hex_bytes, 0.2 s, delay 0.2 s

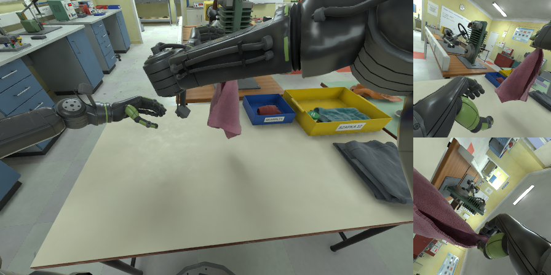R 51 133 467, 87 0 49, -49 0 87, 0, tips 16 43 122, 21 57 125, 4 56 123, -12 53 122, -28 56 109. L -161 327 434, 86 50 -10, -20 14 -97, 55, tips 15 -12 124, 21 -82 125, 4 -82 126, -12 -82 121, -27 -85 110. Base. Head 10 44. Camera 527, 0 70 72, 100 0 0

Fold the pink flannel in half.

800800800800800800FFF8008008008008008008008008008008008008008008008008008008008008006CE800800800800800800800800800800800800800800800800800800800800
